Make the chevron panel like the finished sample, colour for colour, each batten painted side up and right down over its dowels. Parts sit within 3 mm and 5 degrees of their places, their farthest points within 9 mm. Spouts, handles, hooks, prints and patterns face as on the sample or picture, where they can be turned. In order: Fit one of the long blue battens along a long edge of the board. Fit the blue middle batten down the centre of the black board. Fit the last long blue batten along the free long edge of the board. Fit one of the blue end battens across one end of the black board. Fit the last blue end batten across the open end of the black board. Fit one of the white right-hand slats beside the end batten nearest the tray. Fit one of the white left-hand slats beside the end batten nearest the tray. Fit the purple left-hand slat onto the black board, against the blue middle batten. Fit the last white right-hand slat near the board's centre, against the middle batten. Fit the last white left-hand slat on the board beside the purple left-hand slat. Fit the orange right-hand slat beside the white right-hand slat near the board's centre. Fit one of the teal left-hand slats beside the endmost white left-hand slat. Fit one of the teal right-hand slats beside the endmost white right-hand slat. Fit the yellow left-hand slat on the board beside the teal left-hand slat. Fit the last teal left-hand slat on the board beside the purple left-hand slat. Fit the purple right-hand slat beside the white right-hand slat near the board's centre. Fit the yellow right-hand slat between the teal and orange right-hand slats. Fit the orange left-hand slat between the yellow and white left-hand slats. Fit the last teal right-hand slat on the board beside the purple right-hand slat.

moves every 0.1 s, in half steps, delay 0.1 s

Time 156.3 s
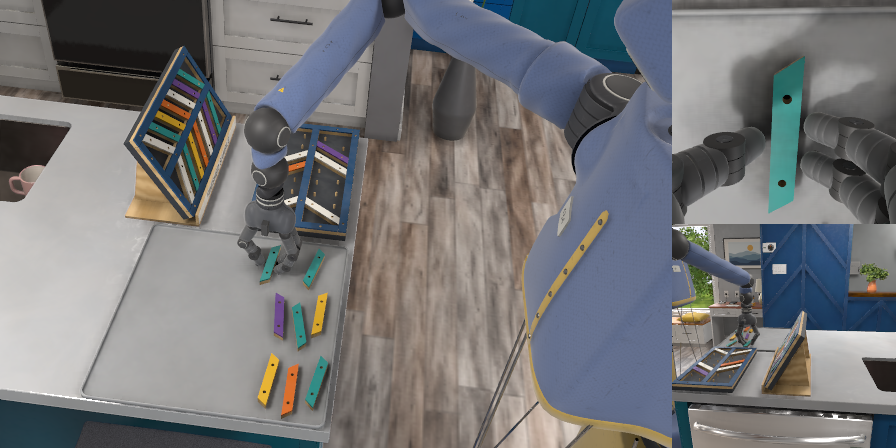C543 R482801544500600500598500481026t500475676i515523678m485524678e542671621

Rt500504500i500496500m500497500
Ri500495500m500496500
Rt500505500m500496500
Rt500505500i500495500m500496500
Rt500505500i500495500m500496500
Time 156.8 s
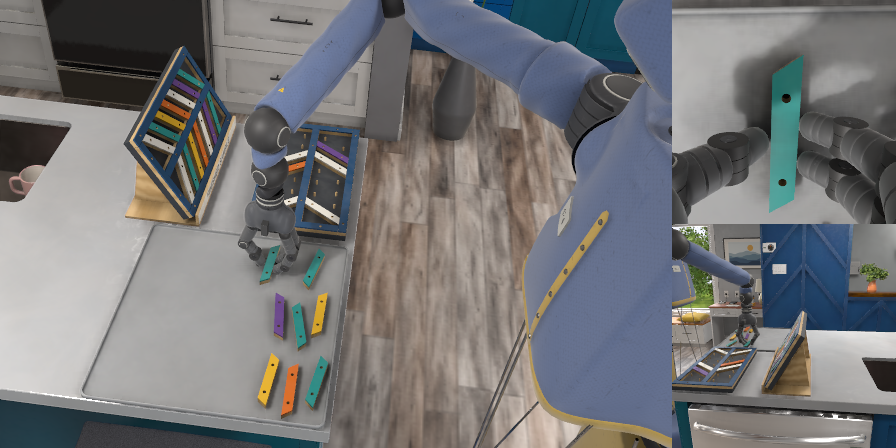C543 R482801544500600500598500481020t500477677i515520678m485521678e542671621

Rt500501500i500495500m500496500
R503500498t500504498i500498499m500499499
Rt500509496i500495497m500495498
Rt500515494i500492496m500492497
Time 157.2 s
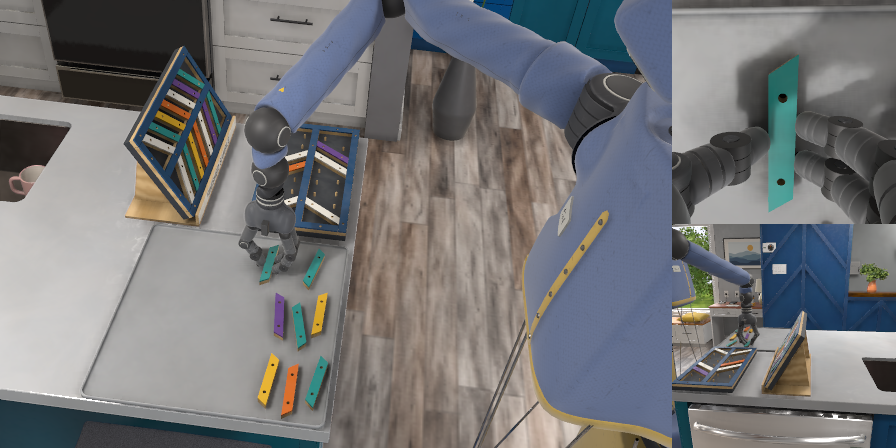C543 R482801544499600500598501481016t500478677i515517679m485518678e542671621

Ri500491497m500491497
Ri500490497
hold
hold
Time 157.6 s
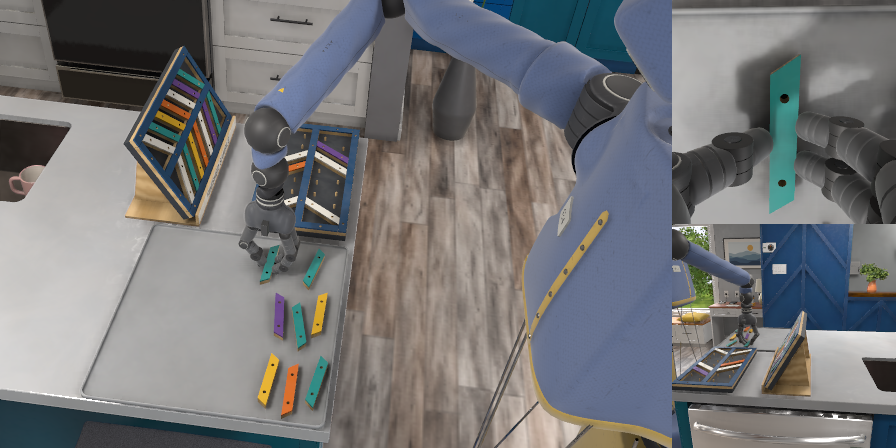C543 R482801544500600500598500481014t500481676i515517678m485518678e542671621

R502486499e499488498
R503472501500498500500e503480501
R508458509500492500500e516478512
R517454525500486500500e533482525
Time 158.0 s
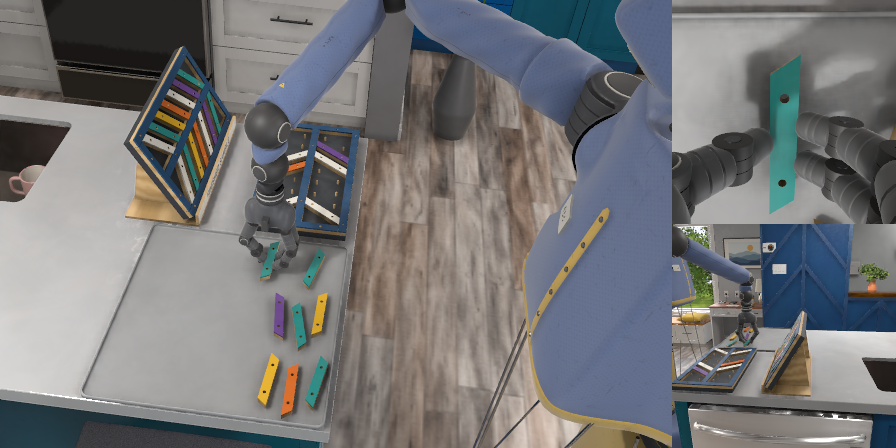C543 R482799544500600500598500482014t500481676i515517678m485518678e543668621

R526458545500476500500
R536468560500468500500
R540478567499464498500
R541486569501462497500
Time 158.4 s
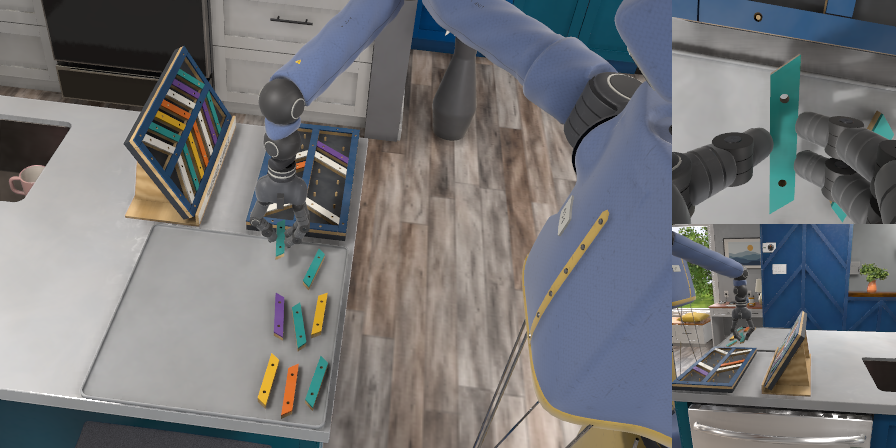C543 R487790554499600500600501499014t500481676i515517678m485518678e553664629

R539494570502462499500e563496538
R538498568500464500500e568498539
R540496567500464500500e569502537
R541496569502462499500
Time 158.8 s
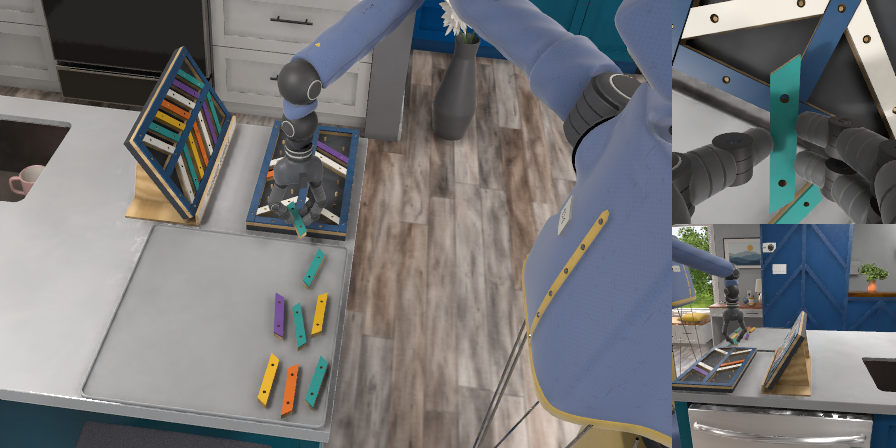C543 R496789570500600500596500528014t500481676i515517678m485518678e568663638

R539498570502462499500
R538498568500464500500
R538500563500466500500
R535500558500468500500
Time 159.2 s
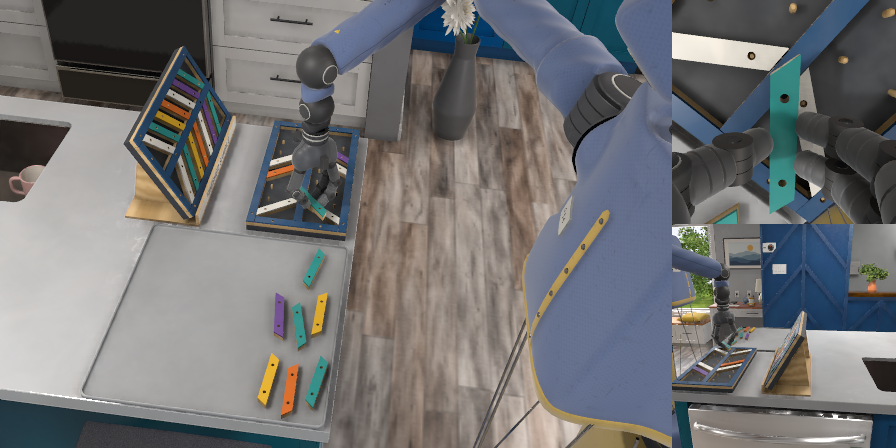C543 R506789588500600500582500557014t500481676i515517678m485518678e585665646

R528502549502474499500e549506518
R522504538502480499500e534504511
R515508522502486499500e520504507
R509510508500492500500
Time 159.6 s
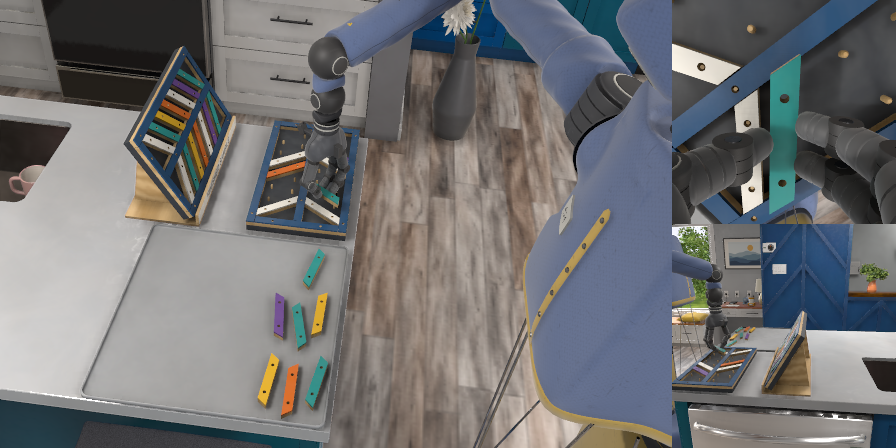C543 R511791598500600500570500571014t500481676i515517678m485518678e596666650

R505504502
hold
R502496499
hold
hold
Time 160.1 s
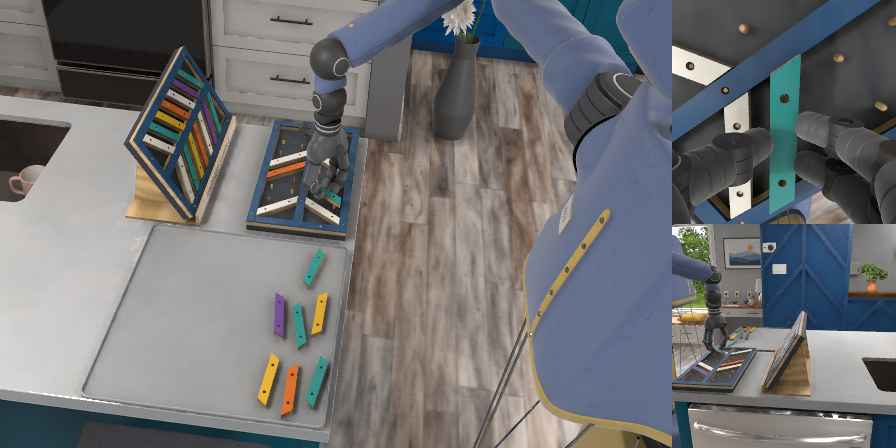C543 R512792599500600500568500573014t500481676i515517678m485518678e597667651

hold
R505504497501500502500
R507508496
R507508496
R503506498
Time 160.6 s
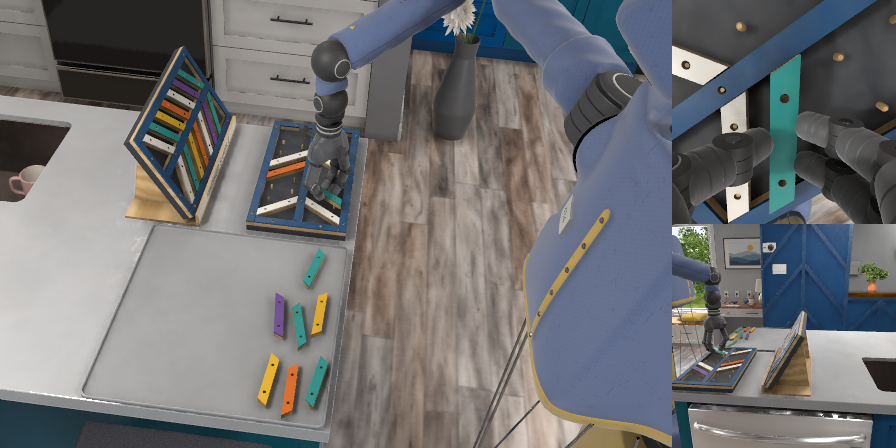C543 R512794599500600500569500573014t500481676i515517678m485518678e598668651

R501506497
R501506497
R502508496
R502510496t500512496i500489495m500490496
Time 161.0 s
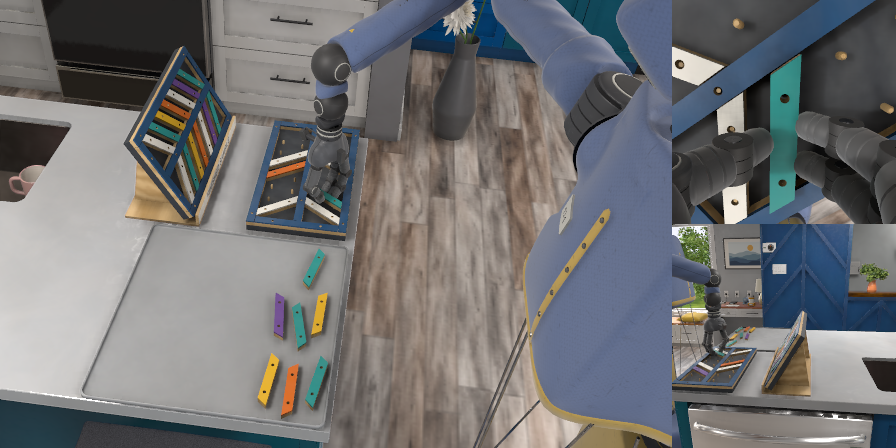C543 R512796599500600500569500573014t500481676i515517678m485518678e597668651

hold
hold
hold
Rt500506498i500495498m500495498
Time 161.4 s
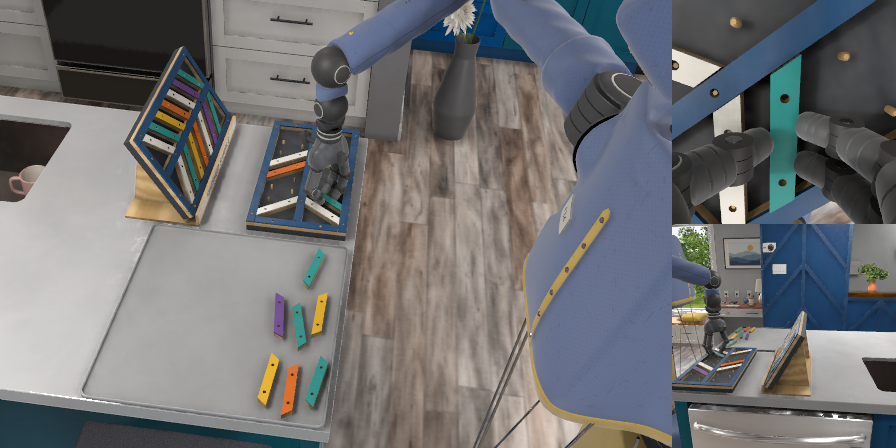C543 R512797599499600500569500573014t500481676i515517678m485518678e597669651

Rt500500499i500499500m500499500
Rt500498500i500501500m500501500
Rt500497500i500502500m500502500
Rt500496501i500503500m500503500
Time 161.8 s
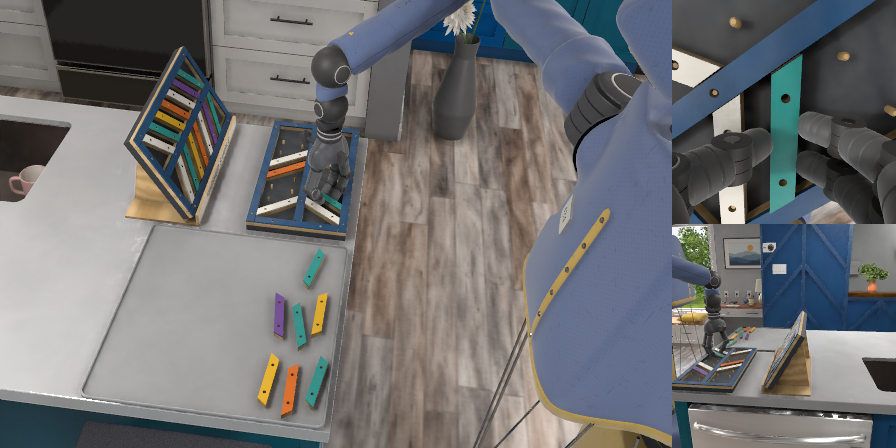C543 R512797599499600500569500573016t500481676i515519678m485520678e597669651

hold
Rt500495501
Rt500494501
Rt500493501
hold
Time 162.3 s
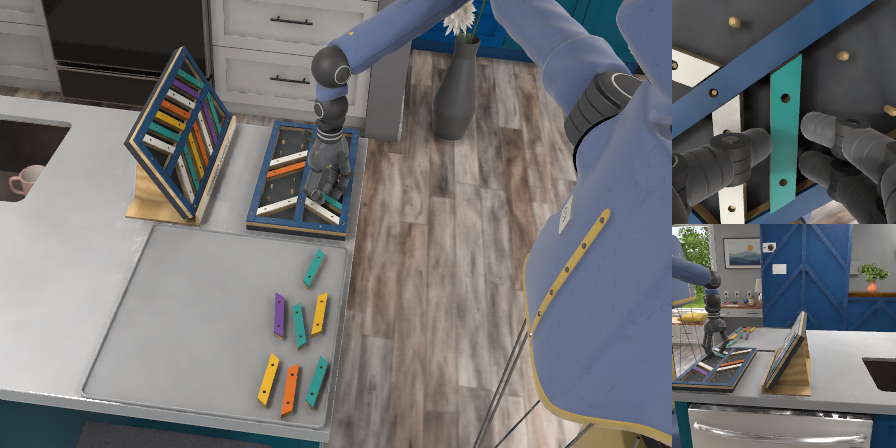C543 R513797599499600500569500573019t500480675i515521678m485522678e597669651

R500488496t500492502
R500468496
R494464490t500494502
R484476479t500500501i500501500
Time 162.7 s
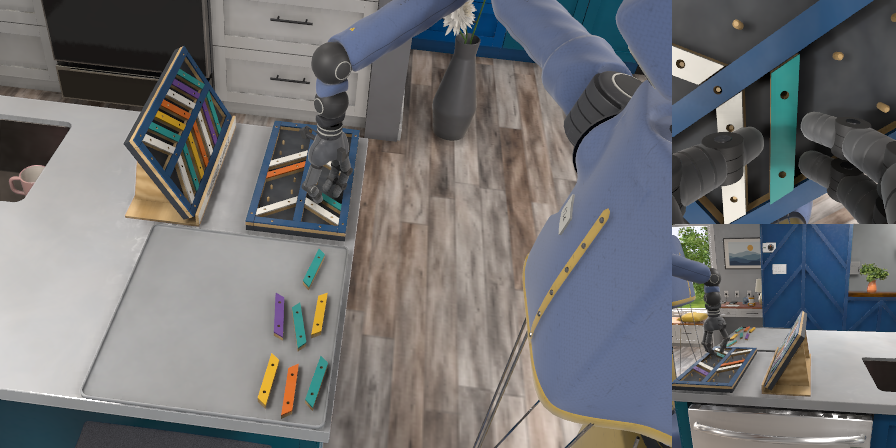C543 R512794599499600500569500573025t500474676i515521678m485522678e598668651

R477490476t500502500i500502500m500501500
R483498482t500503499
R492504491
R501512497e491500496
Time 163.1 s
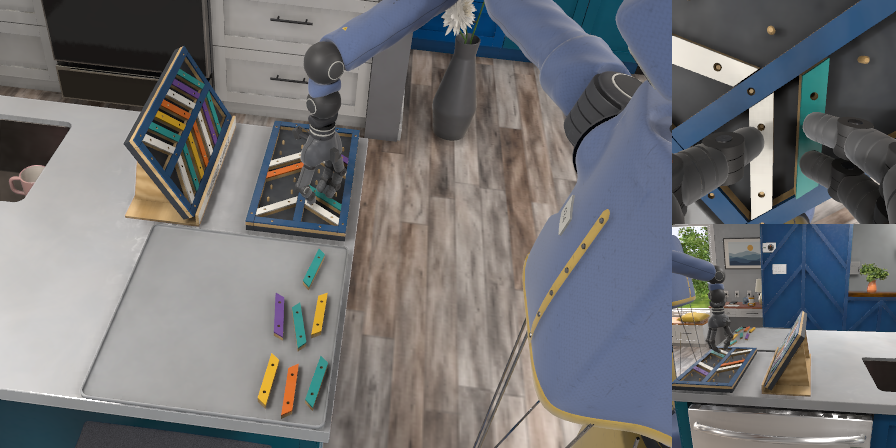C543 R508792595500600500568500573026t500474677i515523678m485523678e593667649

R504514500
R503510498500500500500
R503510498
hold
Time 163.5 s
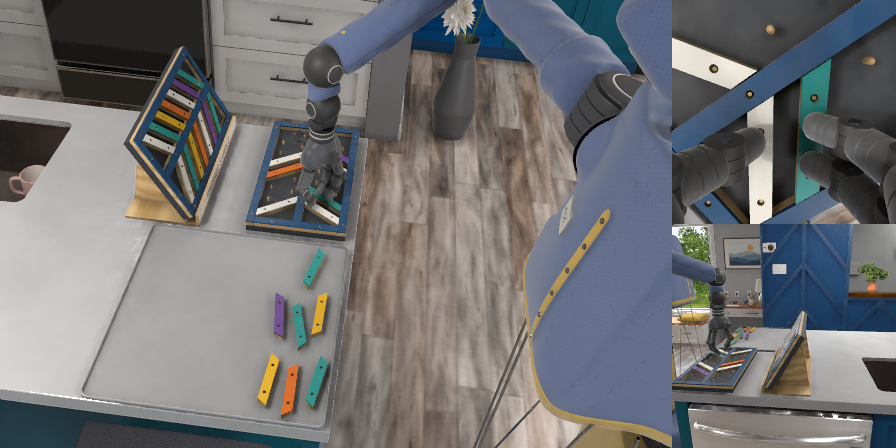C543 R508794595500600500568500573025t500476676i515523678m485523678e591667649

R503508498t500499501
Ri500501501
Rm500501501
R503502498
R503490498i500501501
R502480492500504500500t500498501
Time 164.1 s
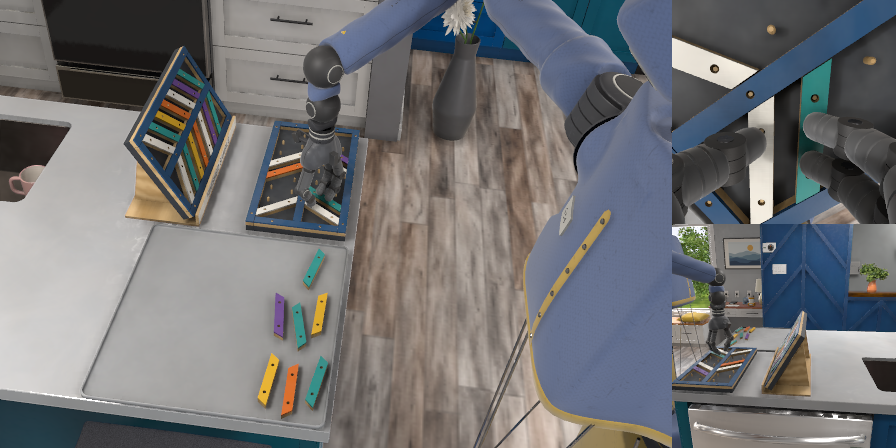C543 R508794595500600500569500573025t500475676i515523678m485523678e591667649

R502472478500512500500t500500501
R502474462502520499500t500501500
R500482447502530499500t500501499i500500499
R499488441500534500500
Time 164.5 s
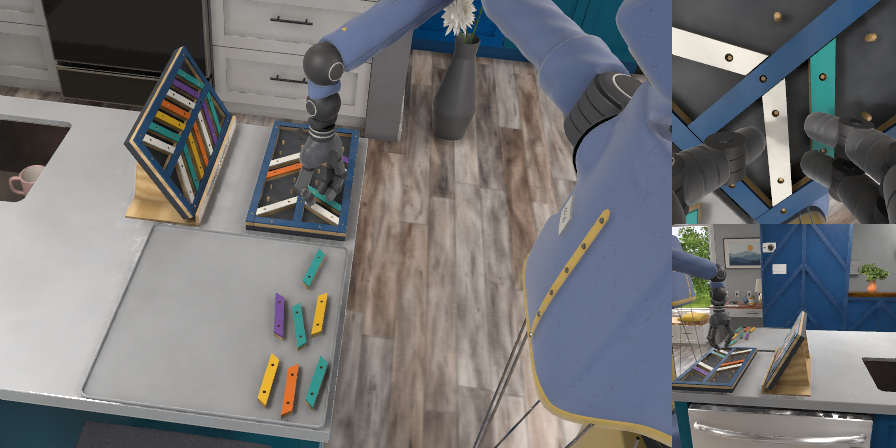C543 R508790589500600500577500564026t500475677i515524679m485524679e590665648

R500492440500536500500e468494488
R499494438500538500500e462494485
R501496437500536500500e461498483
R501496437500536500500
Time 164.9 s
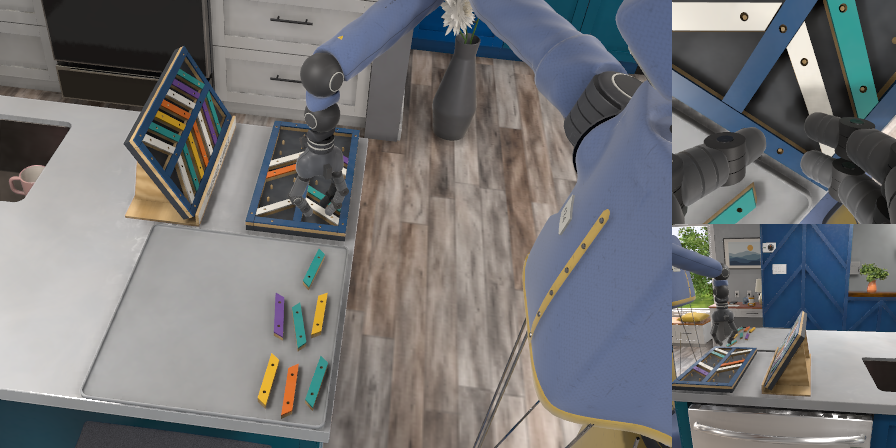C543 R508789578500600500590500543026t500475676i515524678m485524679e581664645

R501496437500538500500
R501498437500538500500
R499498438500536500500
R499498438500536500500e458500478
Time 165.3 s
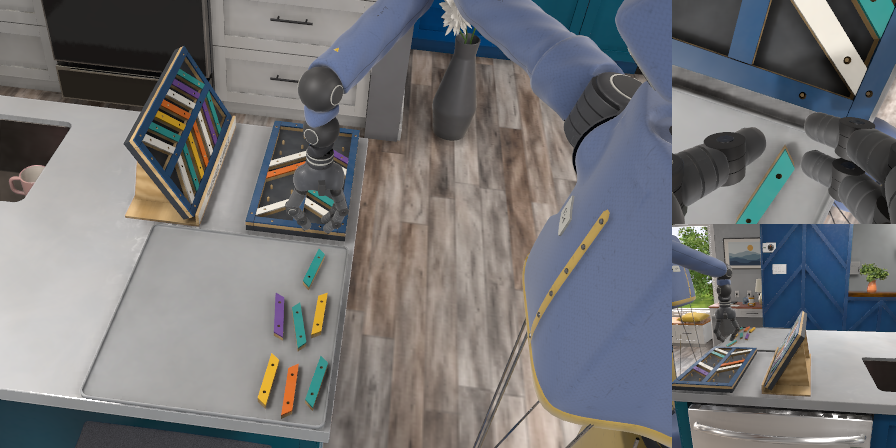C543 R507789563500600501599500512026t500475676i515524678m485524679e571664640

R501502437500536500500e457500476
R500502440498536501500e461504476
R501504444500534500500
R502504451500530500500
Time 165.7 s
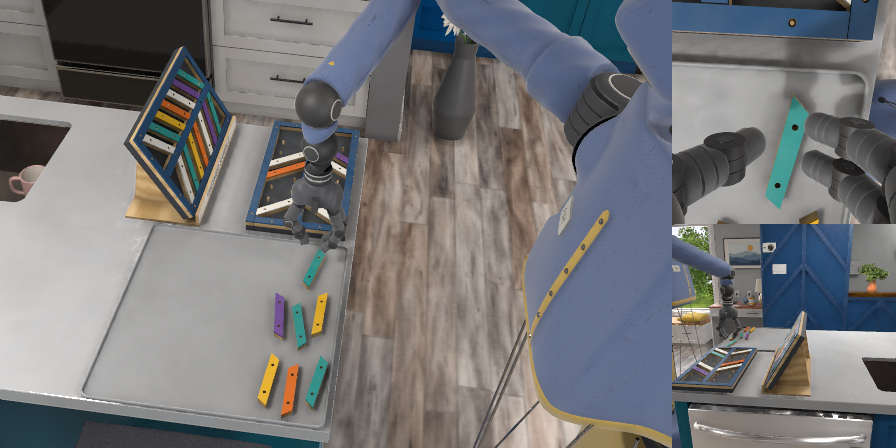C543 R507790550500600500599500484026t500475676i515524678m485524679e561664634

R502506460500522500500
R502508471498516501500
R502510483498510501500
R502510492
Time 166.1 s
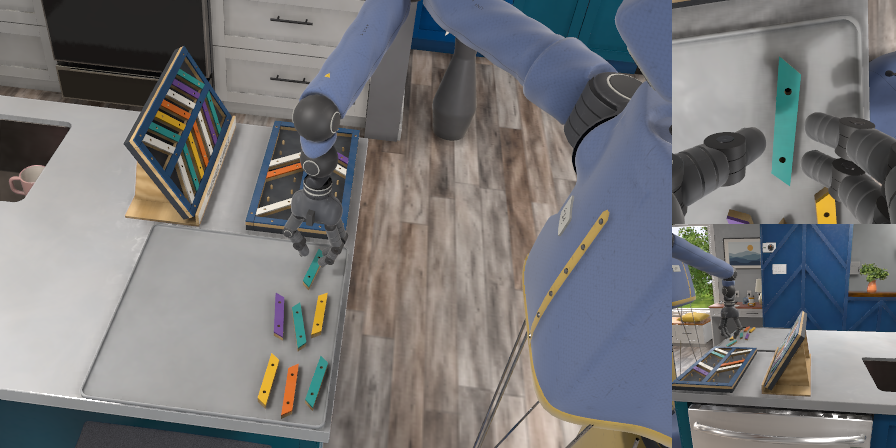C543 R507792542500600500595500469026t500475676i515524678m485524679e554665630

hold
hold
hold
R503510498
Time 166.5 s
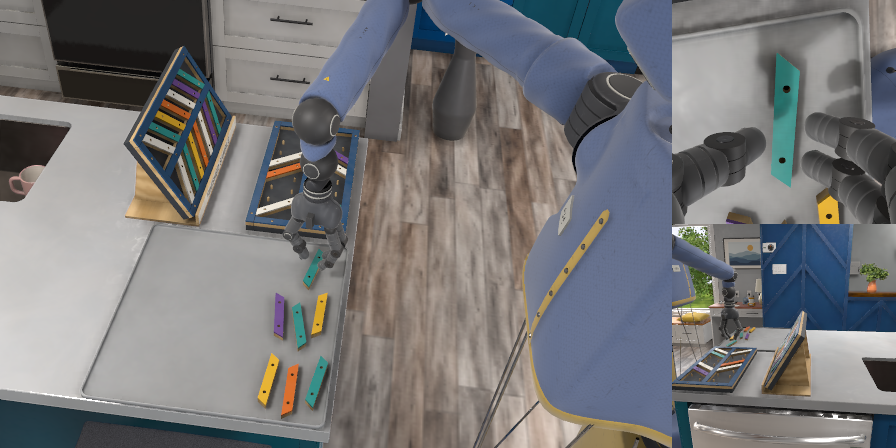C543 R507793542500600500595500468026t500475676i515524678m485524679e553667629

R503522498
R502528499
R502526499
R502522499e495508496
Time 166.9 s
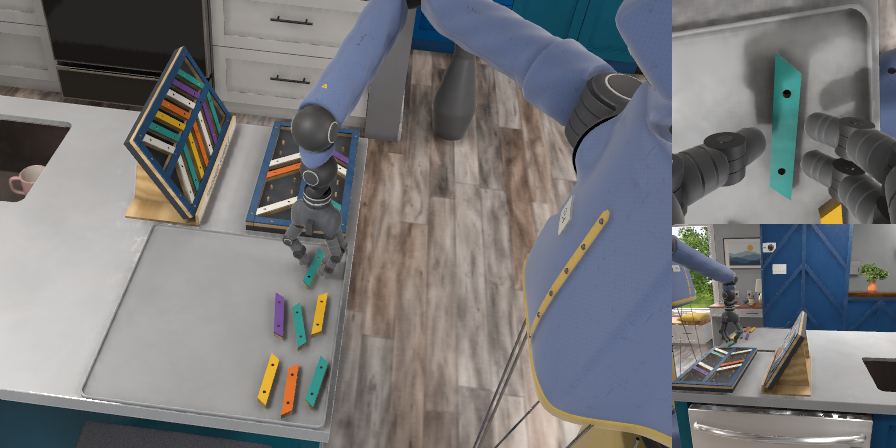C543 R507799542500600500595500468026t500475676i515524678m485524679e552669629

R501514497501500502500e495502496
Re504508502
R503500498
hold
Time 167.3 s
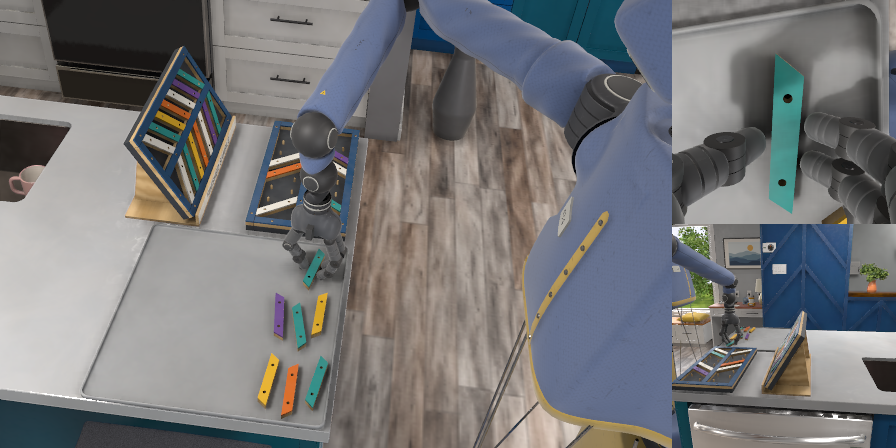C543 R507801542500600500595500468026t500475676i515524678m485523678e551670628

hold
Rt500503500i500497500m500496500
Rt500504500i500496500m500495500
hold
Rt500504500i500496500m500494499
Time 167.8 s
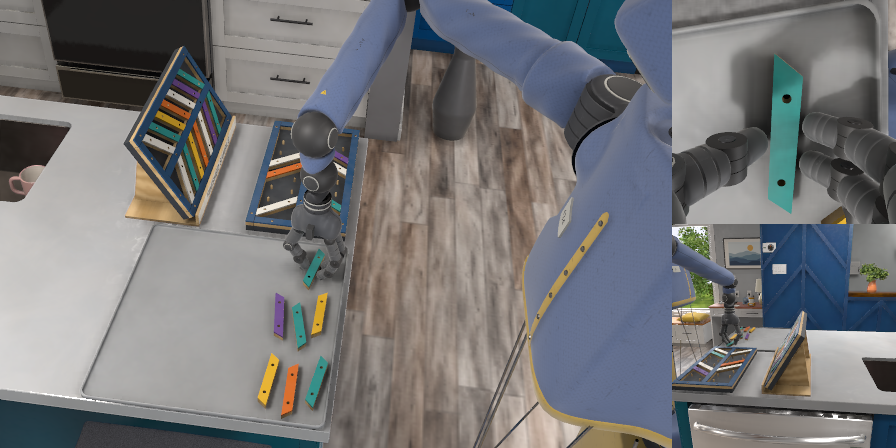C543 R507801542500600500595500468022t500478676i515522678m485522678e552671628

Rt500504500i500496500m500494499
Rt500504500i500496500m500494499
Rt500501500i500499500m500499500
Rt500505498i500496498m500496498
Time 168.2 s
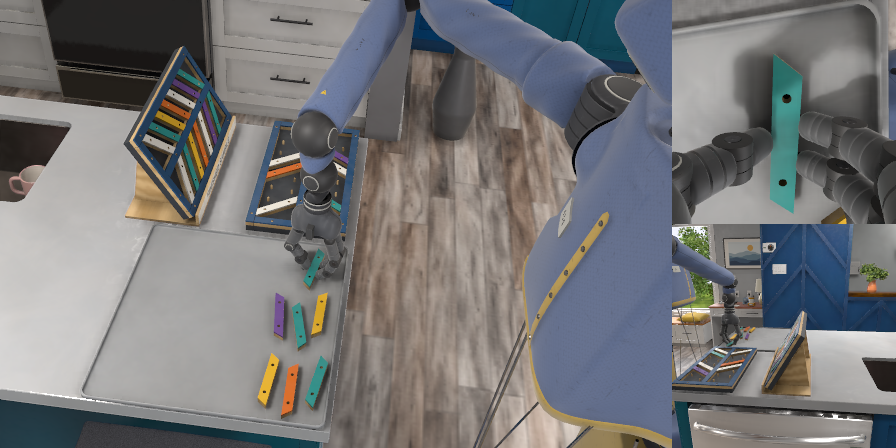C543 R507801542500600500595500468016t500481677i515519678m485520678e552671628

Rt500510496i500492497m500492497
Rt500513495i500490496m500489496
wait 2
R502488496i500490497
R503474498
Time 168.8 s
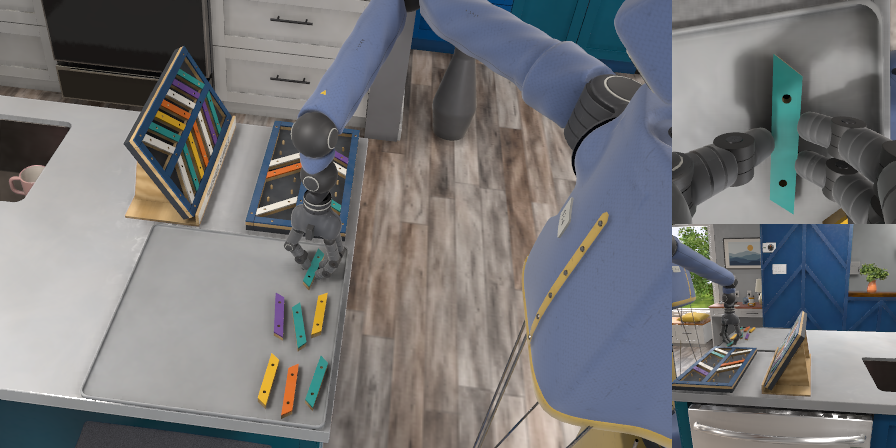C543 R507801542500600500595500468014t500482676i515518677m485519678e552671628

R498462508502504499500
R491454524502510499500
R482456549500520500500e545478530
R474466572500528500500e555486536
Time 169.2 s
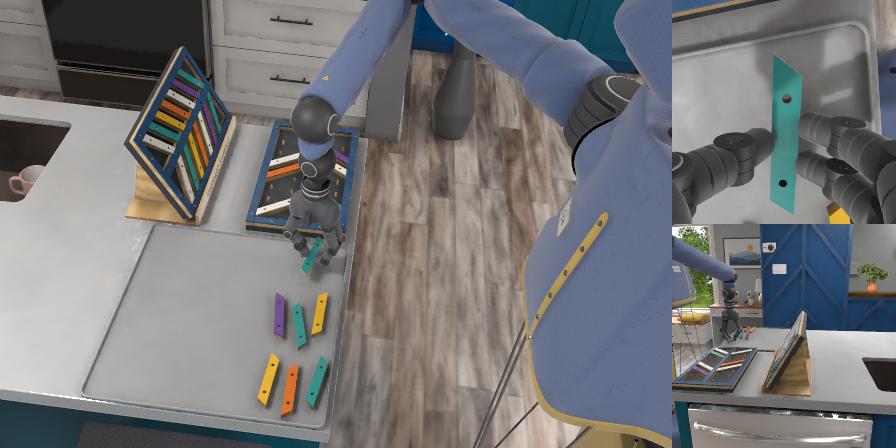C543 R505793546500600500593500463014t500482676i515518678m485519678e554667630

R469478587500532500500e556496535
R466488593500534500500e552502530
R465492593502536499500e545504527
R464496594503536501500e541506523
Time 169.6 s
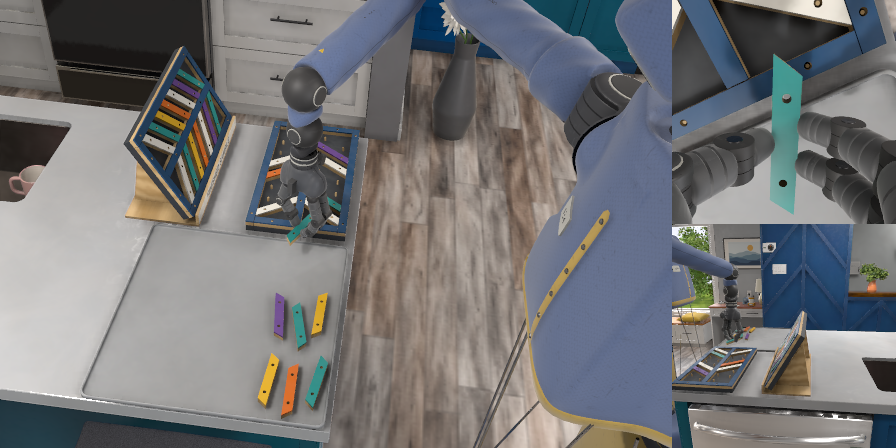C543 R498789566500600499581499441014t500482676i515518678m485519678e566665637

R465498593503536501500e537508520
R466496590503534501500e526506513
R468498585503532501500e520506511
R470502577501530502500e517508509
